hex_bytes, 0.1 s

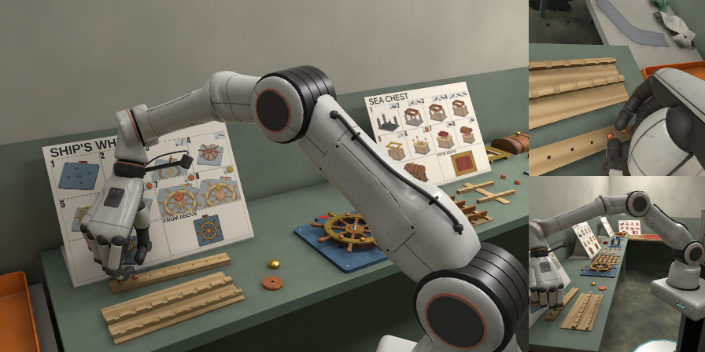R -274 567 865, 5 99 13, -34 14 -93, 5, tips 25 48 155, 26 86 156, 9 62 105, -14 57 94, -30 55 85. Base. Camera 603, 0 38 92, 100 1 0

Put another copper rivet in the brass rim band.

801806816800800800F8A800800800800800800800800800800800800800800800800800800
